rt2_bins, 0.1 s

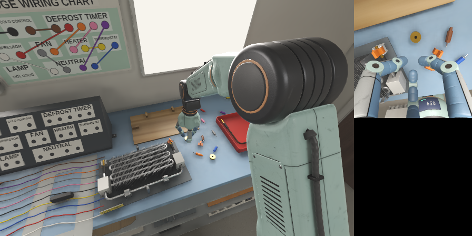R 481 -2 78, 0 1 -100, -69 -72 -1, 24, tips 0 -20 146, 17 10 146, -17 10 146. Base. Camera 54 185 633, 69 -22 -69, -30 -95 0

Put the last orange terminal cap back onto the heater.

0 123 113 126 128 128 113 212 128 128 128 128 128 128 128 128 128 128 128 128
